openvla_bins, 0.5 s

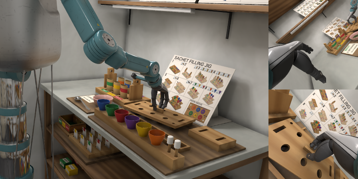R 112 81 1376, -7 96 26, 71 -14 70, 26, tips 15 26 125, 21 67 125, 4 67 125. L -490 -219 1692, 43 82 36, -86 50 -10, 96, tips 15 12 123, 21 -106 124, 4 -106 125. Base. Camera 495, 7 -96 -26

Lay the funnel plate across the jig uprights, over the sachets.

128 132 129 128 128 128 45 128 133 128 128 125 128 128 124 128 128 128 128 128 128 128 255 128 128 128 128 128 128 128 128 128 128 128 128
